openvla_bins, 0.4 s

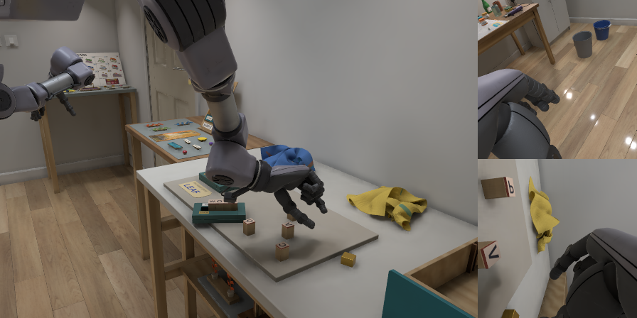R 164 116 797, 66 74 -14, 63 -45 64, 29, tips 15 16 124, 23 77 126, 5 44 74, -11 40 66, -27 38 59. L -643 -160 1339, 5 80 59, 100 -4 -4, 96, tips 15 12 123, 26 -105 124, 5 -106 125, -16 -106 122, -40 -102 103. Base. Camera 458, 0 -95 -32

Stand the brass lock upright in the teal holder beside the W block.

157 147 115 127 140 132 78 128 128 128 128 128 128 128 128 128 128 128 128 128 128 128 128 128 128 128 128 128 255 128 128 128 128 128 128 128 128 128 128 128 128 128 128 128 128 128 128
